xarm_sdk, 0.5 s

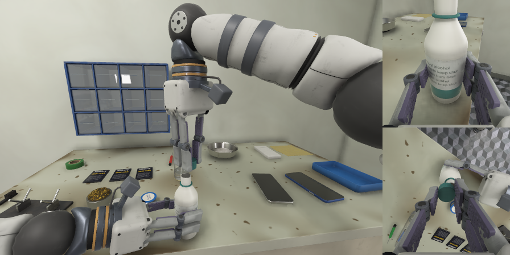R 436 -45 178, 0 0 -100, -56 83 -1, 25. L 433 -36 51, 33 -92 -21, -94 -34 0, 48. Camera 147 -11 308, 97 -12 -23, -12 -99 0
right.set_servo_cartesian([436.2, -44.5, 178.2, -179.7, 0.0, -146.1])
right.set_gripper_position(174)
left.set_servo_cartesian([433.2, -35.9, 50.7, 179.5, -77.9, -69.6])
left.set_gripper_position(338)

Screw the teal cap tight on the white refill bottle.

right.set_servo_cartesian([433.4, -35.7, 178.1, -180.0, 0.1, -146.0])
right.set_gripper_position(85)
left.set_servo_cartesian([433.2, -35.7, 50.6, 179.3, -77.9, -69.3])
left.set_gripper_position(270)
